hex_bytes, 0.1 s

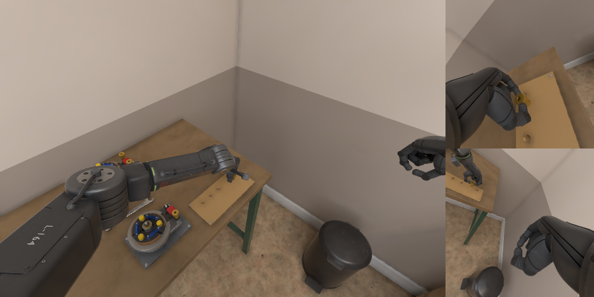R 414 350 297, 0 100 0, -34 0 94, 0, tips 15 32 90, 16 47 92, 5 37 62, -8 34 55, -18 33 50. L 35 587 481, -1 100 0, -36 0 -93, 7, tips 15 -25 90, 15 -52 92, 5 -38 53, -9 -35 47, -18 -35 43. Base. Camera 641, 0 68 73, 100 0 0

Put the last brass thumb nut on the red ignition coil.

800800800800800800FFF8008008008008008008008008008008008008008008007708F67B57F67F9922FFF800800800800800800800800800800800800800800800800800800
